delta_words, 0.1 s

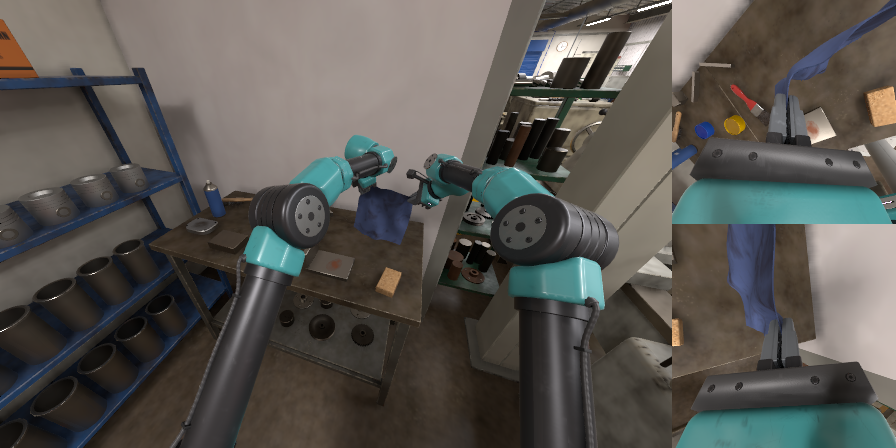R 294 405 751, -39 70 59, 27 -53 80, 2. L 106 369 771, 16 88 45, 43 35 -83, 2. Camera 659, 0 57 83, 100 0 0

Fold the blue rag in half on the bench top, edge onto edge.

R right 10 away 18 tipaway 2 tipright 5 close 2 L right 5 down 15 away 22 tipaway 5 cw 7 tipleft 2 close 2
